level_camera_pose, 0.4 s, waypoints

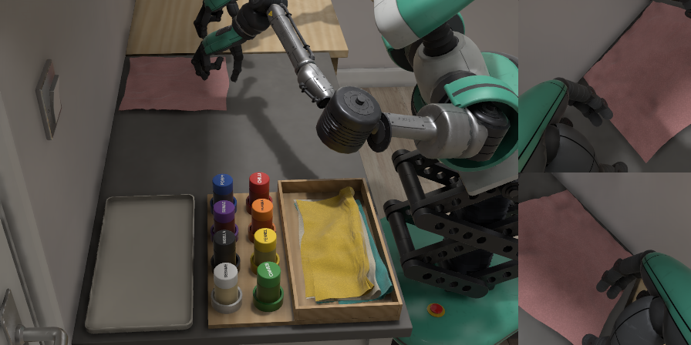R -90 771 1498, -4 100 -2, -97 -4 -25, 49, tips 15 15 124, 23 79 126, 6 79 126, -10 40 66, -21 39 59. L -79 768 1307, -3 100 0, 98 3 -19, 50, tips 15 -14 125, 24 -79 126, 6 -79 125, -10 -40 66, -21 -39 60. Base. Camera 863, 1 63 78, 100 -1 0
R478693625496600498403496475049t500500500i500500500m500500500r500500500l500500500 L480692577497600500598503481050t500500500i500500500m500500500r500500500l500500500 B500500500

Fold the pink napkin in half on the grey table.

R478692624496600498403496475049i500499500l501500499 L481692577497600500598503481050i500501500r500500499 B517466500
